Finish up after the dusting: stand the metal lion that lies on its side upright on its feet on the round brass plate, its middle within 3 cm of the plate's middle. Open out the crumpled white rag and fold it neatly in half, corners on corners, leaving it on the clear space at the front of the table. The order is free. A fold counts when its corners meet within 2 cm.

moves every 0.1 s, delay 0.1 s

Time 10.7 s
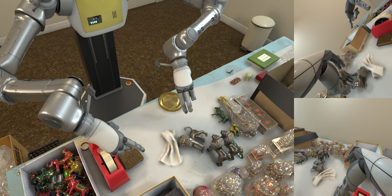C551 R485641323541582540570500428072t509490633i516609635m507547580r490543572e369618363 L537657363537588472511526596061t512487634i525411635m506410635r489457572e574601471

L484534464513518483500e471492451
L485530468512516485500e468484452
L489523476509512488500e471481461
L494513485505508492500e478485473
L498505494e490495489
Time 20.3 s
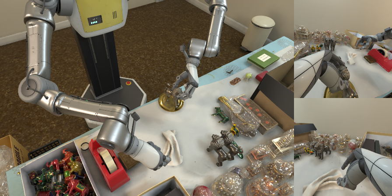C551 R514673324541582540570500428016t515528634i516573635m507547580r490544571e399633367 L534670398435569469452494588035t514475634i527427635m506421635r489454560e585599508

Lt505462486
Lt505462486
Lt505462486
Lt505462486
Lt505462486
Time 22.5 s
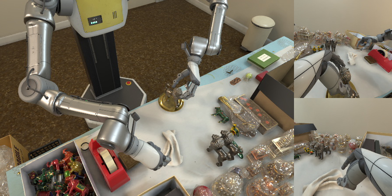C551 R514673324541582540570500428016t515528634i516573635m507547580r490544571e399633367 L537666400435570470452493587058t513486634i526412635m507411636r489457571e585595513

L514467502
L513467497
L509472493
L505480492
L502489495
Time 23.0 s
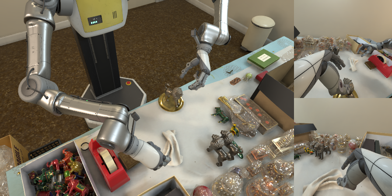C551 R514673324541582540570500428016t515528634i516573635m507547580r490544571e399633367 L544650398435570470452493587058t513486634i526412635m507412636r489457571e585592517

hold
L498499501
hold
hold
hold
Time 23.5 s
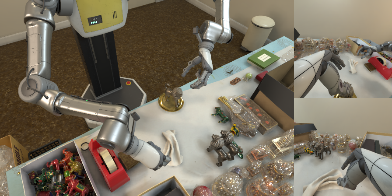C551 R514673324541582540570500428016t515528634i516573635m507547580r490544571e399633367 L545649398435570470452493587058t513486634i526412635m507412636r489457571e585592517

Lt500501501i500498501m500502499
Lt499507501i498491501m499517492
Lt497516501i494484501m498532475
Lt497520499i492480499m499534457
Lt497516498i493486498m502521457
Lm501508477
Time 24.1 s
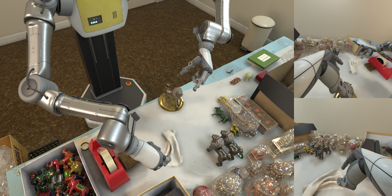C551 R514673324541582540570500428016t515528634i516573635m507547580r490544571e399633367 L545649398435570470452493587068t509505634i519392636m506449598r489457571e585592517

Lm501503492
Lm500500496
Rt500501500i500499500 Lt500498501i500501500
R499500501t500503500i500497500 L498500493501498499500t501494501i500503501
R499501501t500500501i500499500 L496502483501494499500t501491501i500506500
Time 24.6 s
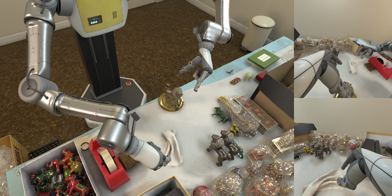C551 R514673324541582540570500428015t515529634i516572635m507547580r490544571e399633367 L545649397436570469451493587069t509508634i516394636m507453581r489457571e585591515

R499503500t500500501 L493503471501490498500t502490500i500507499
R499505500t500499500 L493504462502488497500i500508499
R498506500t500501499e503501501 L493505457503486496500i500508499e493503450
R499506501e504502502 L492508454503483495500t501498499i500509500
R499505501 L492510454502481495500t501494500i500510500
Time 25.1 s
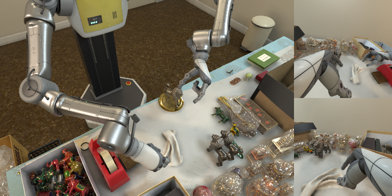C551 R514676324541582540570500428014t515529634i516572635m507547580r490544571e399634368 L542653376447574459432492573051t511497634i516407635m507453581r489457571e583589492

R499505501 L489513454502480495500t501491500i500510500
R499505501 L488517455502479495500t502490500i500510500
R499506501 L487518456502479495500t502490500i500511500
R499506501 L487519456502480495500t502490500i500511500
R500505501 L488519456503480495500t502491500i500504500
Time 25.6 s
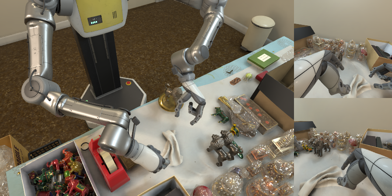C551 R514680324541582540570500428014t515529634i516572635m507547580r490544571e400636369 L537663350469579446410495544028t513483634i516424635m507453580r489457571e569601463

R500505501 L488521459503480495500t501492500i500504500
R499505501 L488523462502481495500t502492500
R499505501500499500500 L491528470501485496500t500498499i501506499m500500499
R500505501 L494532482501491498500t501487497i502517496m500500497r500499498
R501504502 L498531491t500499500i499500500m500501500r501500500e474514484
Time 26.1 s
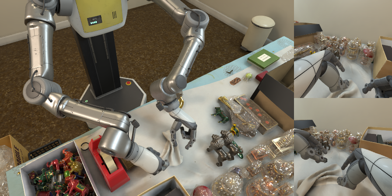C551 R514683323541582541570500429014t515529634i516572635m507547580r490544571e401637369 L533677331490582444402499517012t515471633i518433634m507453579r489457571e546611441

R501503502 L499525496500499499500t500498500i499500500m500500501e482508489
R500502502 L500515499t499504502i498491502r500500501e488503492
L500506501e494502497
Lt500501501
Li500498500
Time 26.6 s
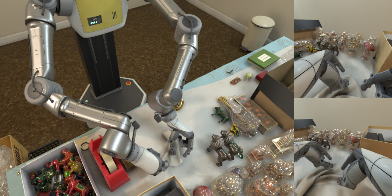C551 R514685324541582540570500429014t515529634i516572635m507547580r490544571e401637370 L532685329491582444401500517015t515472634i516428635m507453580r489456571e542612438

hold
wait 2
L502499502
R501498502
hold
hold
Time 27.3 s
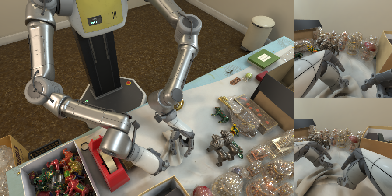C551 R515685324541582541570500429014t515529634i516572635m507547580r490544571e401637370 L533685330491582444401500516015t515471634i516428635m507453580r489456571e542612438

hold
R500502501499500500500 L499502501
R500505501499500501500 L499505501
R500509502498500502500 L499509501
R501510503497500502500 L499511501e491504495
R501509503498501502500 L499509501499500500500e492501495
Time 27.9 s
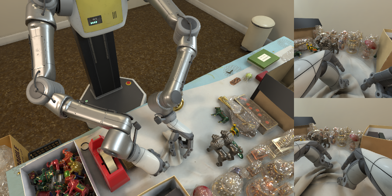C551 R515689324539584538571500429014t515529634i516572635m507547580r490544571e402639371 L533689329491582444401500516015t515471634i516428635m507453580r489456571e540614437

R501506502 L500505500e493501496
R500503502499500501500 L500502501e495501497
L500502501
Rt500499501
hold
R500502501
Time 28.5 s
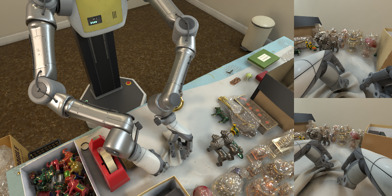C551 R515690324538585537570500429013t515530634i516572635m507547580r490544571e403639371 L532690329490582443401500516014t515471634i516427635m507453580r489456571e539613436

Lt500502500
R500502501t500498500
R499501501
Rt500501500i500498500 L500502501t500499500i500501500
Rt500504499i500496499m500500499 Lt500498500i500502500
Rt501511497i501489497m500500497r500500498 Lt501487497i502512497m500500498r500500498
R500501501t501518495i502484495m500500496r500500497 Lt502476492i503523492m500500496r500500497
Rt501513496i502488496m500500496r500500497 Lt503473490i504525490r500500497
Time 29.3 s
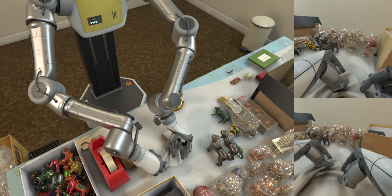C551 R514690324538585537570500429002t516537632i517564633m507547578r490544570e403639371 L532691329490582443401500517003t516464632i518436633m507453579r489456570e539613436

Rt499500501i500501501m500500497r500500497 Lt498511503i498489503m500500502r500500502
Rt498495502i499506502m500500497r500500497 L500499501t497514504i497485504m500500502
R500499502t499494502i499506502m500500497r500500497 Lt497516505i497483505m500500502
Rt499497501i499503501r499501498 Lt497515503i499493502m500500501
R501501501t499498501 Lt498512502
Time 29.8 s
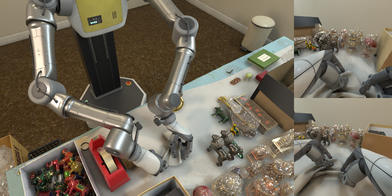C551 R515690324538585537570500429001t517538633i517564634m507547573r490544565e403639371 L533690329491582443401500516010t516466634i516428636m507453579r489456571e539613436

Ri499501501m500500501r500501501 Lt498511502
R500502502t499497501m500500502r500500502 L499503501i500502500
R500502502i500501501r500499503 Lt499503501i500504499
Ri500501500m500500502r500499503 Lt500497500i500506499
Rm499500506r500499505 Lt501490497i502511497m500500498r500500498
Rt500502500i501496499 Lt502479493i503520493m500500496r500500497
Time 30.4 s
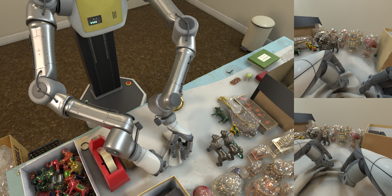C551 R515690324538585537570500429002t517538633i517565635m507547574r489544567e403639371 L533690329490582443401500516009t516468635i516431635m507453580r489456571e539613436

Rt500508498i501490497m500500501r500500499 Lt503469487i505528488r500500497
Rt501515495i502483494m500500496r500500497 Lt502476489m500500497r500500497
R500501501t501515495i502486495r500500497 Lt502479491i504518492m500500497r500500497
Rt500509497i501492497m500500497r500500497 Lt502481492i503517492m500500497r500500497
Rt500507498i501495498m500500497r500500497 L500501500t501484495i503513495m500500497r500499497
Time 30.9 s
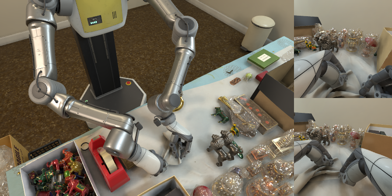C551 R515691324538585537570500429000t517542632i518558633m507547576r489543568e403639371 L532691329491582443401500516000t517457632i518442632m507453575r489456567e539613436

R500501502t499504499i500498499m500500497r500501497 Lt500490497i501508497m500500497r500499497
Rt499501500i500500501m500500497r500501497 Lt500494499i500505499m500500497r500499497
Rt499499501i500501501m500500497 Lt500497499i500503499m500500497r500499497
Rt499500500i500499500m500500499r500501499 Lt500496499m500499497
Rt500506499i501494498m500500499 Lt500493498i501507498r500499499
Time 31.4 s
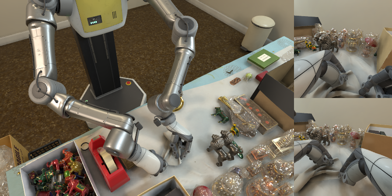C551 R515690324538585537570500429000t517543633i518559634m507547571r489545563e403639371 L532691329491582443401500516000t517457632i518441633m507452569r489455561e538613436

R500502502t500509497i501491497m500501499r500501499 Lt500489496i501511496
Rt501519493i503482492 L500502500t502478490i504521490m500500501r500500501
Rt503528487i506472486 Lt503470485i506529485
Rt503530484i506470483m500500499r500501499 Lt503469484i506529484r500499500
Rt504531484i507469483m500500498 Lt504469484m500500499r500499499
Rt504532483r500501499 L500502501t504468484i506529484
Rt504532483i507469482r500500499 Lt504468484
Rt504532483i507468482 Lt504468484i506530483
Rt504532483 Lt504468484
Rt504532483 Lt504468484
Rt504532483 Lt504468484
Rt504533483 Lt504468484i506531483
Rt504533483 Lt504468484
Rt504533483 Lt504468483
Rt504533483 Lt504467483i506532482
Rt504533483 Lt504467483
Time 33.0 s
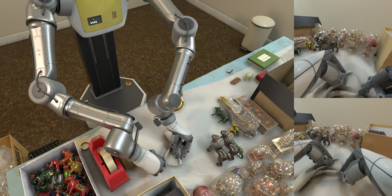C551 R515690324538585537570500429000t518544633i518558634m507548568r489546560e403639371 L532691329491582443401500516000t518456633i518442634m507452568r489453561e538613436

Rt504533483 Lt504467483
Rt504533483 Lt504467483
Rt504533483 Lt504467483
Rt504533483 Lt504467483
R500501501t504533483 Lt504467483
R500499501t504533483 L500500501t504467483
R500495501t504533483i507467481 L500496501t504467483
R500486502t504533483 L500487501t504467483
R500476502t503530485i506471484 L500476501t503470486i505529485r500500499
R499467502499499499500t502522491i504478490m500501499r500501499 L499468502500501500500t502478490i504521490m500499499
R499461501499497499500t501516494i503483493 L500464503500503499500t501485495i502514495
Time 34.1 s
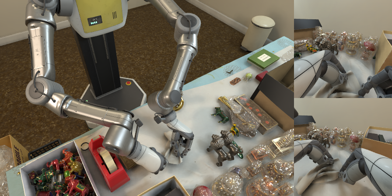C551 R515682324538585537570499429000t518544633i518558635m507549568r489547560e401637369 L532682329491582443401500517000t517457633i518442634m507451567r489453560e542608436

R498456501498493499500t501516494 L500463506501508498500t502483493i503516493
R496454500497490499500t502521492i504479491 L500462508502512498500t502479491i504520491
R496458500498490499500t503524489i505476488r500499501 L500462509502515497500t503475489i505523489
R496465500498490499500t503528487i506473486 L500463510502517496500t503471487i505526487m500501501
R496469500498490499500t503526488i505474487 L500464511502518496500t504468484i506530484
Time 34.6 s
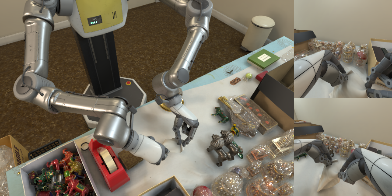C551 R513660324534586538581495441000t517544634i518558635m507549567r489547560e399626364 L532662333483584449408505539000t517457634i518442634m507451567r489453560e553593443

R496470500498491499500t503528487i506472486 L500465510502517497500t504465482i507532481
R497476501498493499500t504531484i507469483 L500471508502514498500t504465482i507533481
R498483501499496499500t503529486i506471485 L500480506502510498500t504465482
R499491500500498500500t503526488i505474487r500500499 L501489503501505499500t504465482
Rt502518493i504482492r500501499 Lt504465482
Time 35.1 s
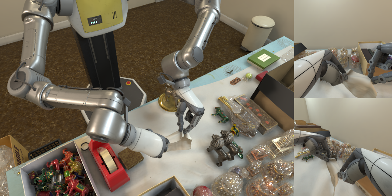C551 R512649323531587539586492450000t517544634i518558635m507549567r489546560e399620362 L532649336477587456419508558000t517456634i518442635m507452568r489453560e559584449

Rt501516494i503484493 Lt503472487i505527487m500499499
Rt501515494 Lt502477490i504522490
Rt501513495i494487494 Lt502484494i503516494
Rt501514495i500485494r500499501 Lt502484494
Rt501515494 Lt501484494i502517493
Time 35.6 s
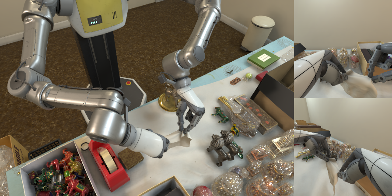C551 R512649323531587540587492450000t517544634i518558635m507549567r489547560e399620362 L532649336477587456419508558000t517456634i519442635m507451567r489453560e560584449

Rt501516494 Lt502483494m500501501
Rt501516494i501484493 Lt502483494
Rt502516494 Lt502483493
Rt502516494 Lt502483493
Rt502516494 Lt502483493
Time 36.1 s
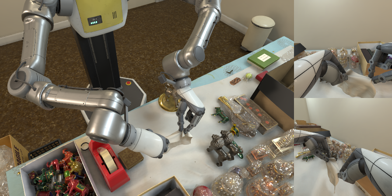C551 R512649323531587540586492450000t517543634i518557635m507549567r489546560e399620362 L532649336477587456419508558000t517456634i518442635m507452568r489453560e560584449

Rt502516494 Lt502483493
Rt502516494 Lt502483493
Rt502516494 Lt502483494
Rt502516494 Lt502483494
Rt502516494 Lt502483493
Rt502516494 Lt502483493
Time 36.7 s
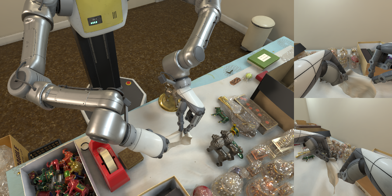C551 R512649323531587540586492450000t517543634i518557635m507549567r489546560e399620362 L532649336477587456419508558000t517457634i518442635m507452568r489453560e560584449

Rt502516494 Lt502483493
Rt502516494 Lt502483494
Rt502516494 Lt502483494
Rt502516494 Lt502483493
Rt502516494 Lt502483493
Rt502516494 Lt502483493
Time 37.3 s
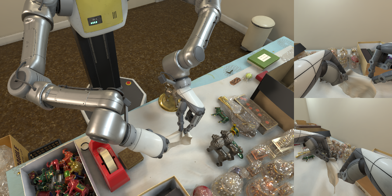C551 R512649323531587540586492450000t517543634i518557635m507549567r489546560e399620362 L532649336477587456419508558000t517457634i518442635m507452568r489453560e560584449

Rt502516494 Lt502483494
Rt502516494 Lt502483494
Rt502516494 Lt502483493
Rt502516494 Lt502483493
Rt502516494 Lt502483493
Rt502516494 Lt502483494
Rt502516494 Lt502483494
Rt502516494 Lt502483493
Rt502516494 Lt502483493
Rt502516494 Lt502483493
Rt502516494 Lt502483494
Rt502516494 Lt502483494
Rt502516494 Lt502483493
Rt502516494 Lt502483493
Rt502516494 Lt502483493
Rt502516494 Lt502483494
Rt502516494 Lt502483494
Rt502516494 Lt502483493
Rt502516494 Lt502483493
Rt502516494 Lt502483493
Rt502516494 Lt502483494
Rt502516494 Lt502483494
Rt502516494 Lt502483493
Rt502516494 Lt502483493
Rt502516494 Lt502483493
Rt502516494 Lt502483494
Rt502516494 Lt502483494
Rt502516494 Lt502483494
Rt502516494 Lt502483493
Rt502516494 Lt502483493
Rt502516494 Lt502483493
R497499506t502516494e497498499 L497499506t502483493
R491499515500500501500t502516494 L492499515501500500500t502483494
R484498525t502516494 L484498526t502483494
R477498536500501502500t502520492i504481492 L477498536502500501500t502481493i503518492
R473498543500501503500t502524489i504478489 L474499542504500501500t502477491i504522490
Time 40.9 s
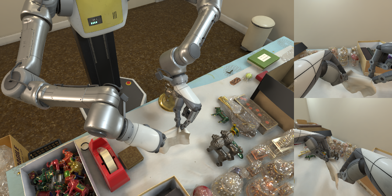C551 R508649329530587539586493450000t517543634i518557635m507549567r489546560e392620361 L528649342477587456419507558000t517457634i518442635m507452568r489453560e562582451

R472499545501501503500t503527487i505474487 L472499545504501501500t503474488i505525487
R472500544502501503500t504531485i506471484 L472499545504501501500t504470486i506529485
R472500545501500503500t504534483i506468482 L472500545505500501500t504467483i506532482
R473502544501500503500t505535481i507467480 L473502543505500500500t504464481i507535480
R475505541500500503500t505536481 L474505540504500500500t504464481
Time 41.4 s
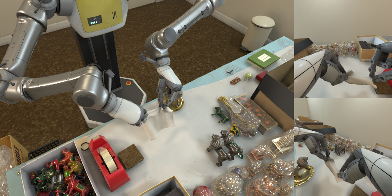C551 R491649355526588538585498448000t517544634i518556635m507549567r489546560e369625365 L512649368475589462419502558000t517456634i518442635m507452568r489453560e566579457

R481510532498500503500t505536481i507466480 L480511532503500499500t504464481
R490518517497500502500t505536481 L489519517502501497500t504464481
R500524502496499501500t505536481 L499524501501501497500t504466482i507533481
R509524487495499500500t504534483i506468482 L509524486500500497500t503473488i505526487m500499499
R514522479494500500500t503528487i505474486 L514523479499500497500t503475490i505524489
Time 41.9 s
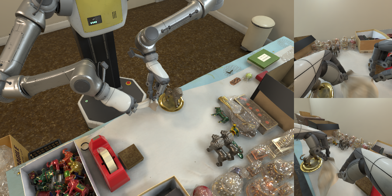C551 R485657365524591534585498447000t517544634i518556635m507549567r489546560e364630369 L505657378478591465419503559000t517456634i518442635m507452568r489453560e564583455

R516521477494500499500t504532485i506471484 L516521477498500497500t503472487i505527486
R515520478494500499500t504535482i506468481 L515521477497500497500t504468484i506531483
R515520478493501499500t505537481i507466480 L515520477497500497500t504465482i507534481m500501501
R515518477493501498500t505537481 L515518477496499497500t505464480i508536479
R515517478494500498500t505536481 L515517478496499496500t505464480
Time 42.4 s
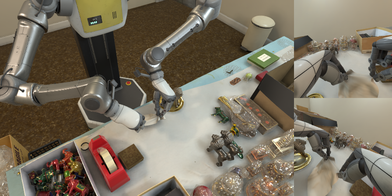C551 R494671351525594524585491448000t517544634i518556635m507549567r489546560e374637370 L514671364483591462419510558000t517456634i518442635m507451567r489453560e561593450

R515516478494501498500t505537481 L515516478496500496500t505464480i508536479
R515515478493501497500t505537480 L515516478496500496500t505464480
R513515479493501497500t505537480 L514516480496500496500t505464480
R511516482494501498500t505537480 L512516482496499497500t505464480
R509516487495500498500t505537480 L509516487497499497500t505464480
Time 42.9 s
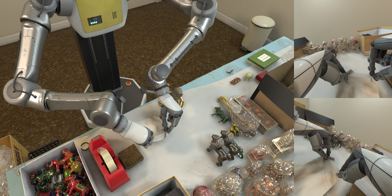C551 R502680338529595514584482449000t517544634i518556635m507549567r489546560e382641371 L522680351490589456420519557000t518456634i518442635m507452568r489453560e556601447

R505516492t505537480 L506516493498500498500t505464481
R502514497498501499500t505537480 L503514497498500499500t505464481
R501511499t504535482i506468481 L502510499t505464481
R500506500t504531485i506471484 L501506500t505464480
R500502500499500500500t503524490i504478490r500501499 Lt504469485i506530484
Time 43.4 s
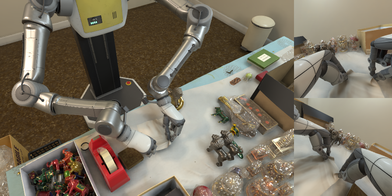C551 R504688335530595510584479449000t517544634i518556635m507549567r489546560e385644373 L525688348492588454420522556000t518456634i518442635m507452568r489453560e554606446

Rt502518493i503484493 Lt502477491i504523490m500499499
Rt502518493 Lt502483494i503518493
Rt502518493 Lt502483494
Rt502517494i496485493 L500499501t502482493
Rt501516494r500499501 Lt502481493
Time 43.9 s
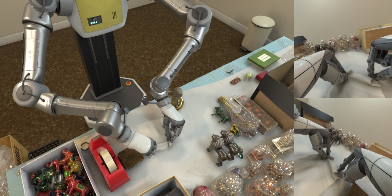C551 R504689334530595509584478450000t518546634i526554635m507549567r489547559e385645373 L525689348492588454420522556000t517456635i518442636m507451567r489453560e554606446

Rt501516494 Lt502481493m500501501
Rt502516494 Lt502481493
Rt501516494m500499500 L500499501499500500500t502482493
R501498500t501510496i498488495m500499502r500499502 L501498501t501488495i502512495m500500502r500501502
R502498500t499495499i496503499m500499506r500499505 L502498500t499503498i500498498m500503504r500503506
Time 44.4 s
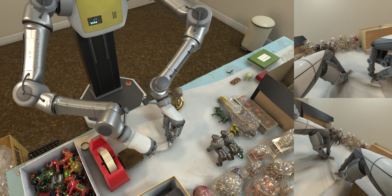C551 R504689334530595509584478450000t518545634i522557636m507548568r489546561e385645373 L525689347492588453420522556000t517456635i518442636m507452568r489454560e554606446

R503497500t497483500i495516500m500499511r500499506 L503498499t498515500i499485500m499501507r500502506
R503497499t497482500i496519500r500499506 L503497499t497518500i499482500m499500510r500503508
R502494499m500499507r500499506 L502494500i499485501r500501506
R501490500t499494500i499506500m500500502r500499505 L501490500t499506500i499495500
R501484502500501500500t500499500m500500501 L501484501501501500500r500499502
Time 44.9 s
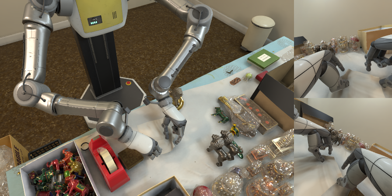C551 R506686333530595509584478450019t514526634i516576636m507547580r489544571e386643372 L526686347492588453420523556020t514474634i517424635m507453580r489457570e555605446

R501480503501503500500e501492496 L502480502502503500500
R498486507503508501500 L502486507504507500500
R494495514505513503500 L501495511506512501500
R492502517506516504500 L501500514507514502500
R492502516506517503500 L501501514508514502500
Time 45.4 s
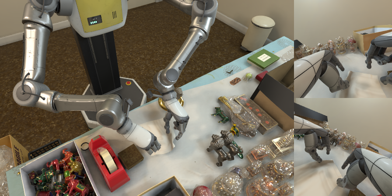C551 R504681338529595510574485434019t514526634i516576636m507547580r489544572e385646375 L526682351484591463430516569020t514475634i516424635m507453580r489456571e560596450

R492502516506517503500 L501502514508515501500
R492502516506516504500 L500501514508515501500
R492503517506516504500 L500501514508514502500
R492503517506516504500 L500501513508514502500
R493501513505514503500 L500501512507512501500
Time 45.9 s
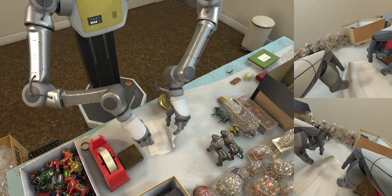C551 R499683346527595513553496415019t514526634i516576636m507547580r489544572e387653380 L526683358476595480449505586020t514475634i516424635m507453580r489456571e563590453

R494501510503511502500e506504503 L500500509505509501500e496487496
R496501507502506502500e504502501 L500500505503506501500
hold
hold
hold
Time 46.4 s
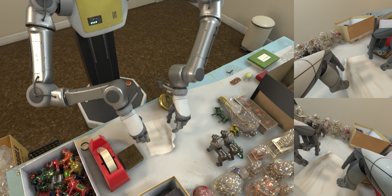C551 R497683349526596514541502409019t514526634i516576636m507547580r489544572e388657383 L526684361473596489459499591020t514475634i516424635m507453580r489456571e562584452

hold
hold
L499499501
L498499501
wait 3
R501502501 L500502500500501500500
R502506501500501500500 L500506499500502500500
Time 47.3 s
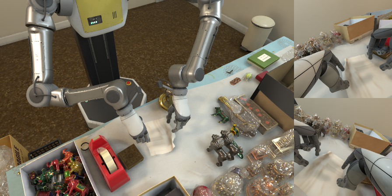C551 R497683349526596514541502409019t514526634i516576636m507547580r489544572e389657383 L526684361473596489459499591020t514475634i516424635m507453580r489456571e562584452

R502509501 L499509498500503500500
R501510501500501500500 L499510498500503500500
R500509501 L499509498500502500500
R500508501 L499507500
R500505501 L500505501
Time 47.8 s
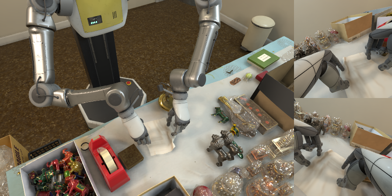C551 R498689349526596514540502408019t514526634i516576636m507547580r489544572e389659385 L526689359472596491464498593020t514475634i516424635m507453580r489456571e560587450

R500503501 L499504502
hold
R499501501
hold
hold
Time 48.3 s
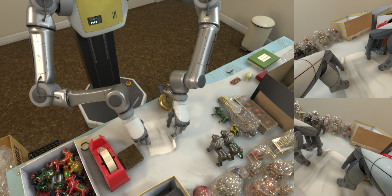C551 R498690349526596513540502408019t514526634i516575635m507547580r489544572e389659385 L526690359472596491463498593020t514475634i516424635m507453580r489456571e560588450

L499501501
R500501501499500500500 L499502501499501500500
hold
L499502502t500499500
Rt500501500i500499500 Lt500497500i500503500
Rt501511498i501489498m500500499r500500498 Lt501487497i502512497m500500499r500500499
Rt502522494i503479494m500500496r500500497 Lt503474492i504525492m500500496r500500497
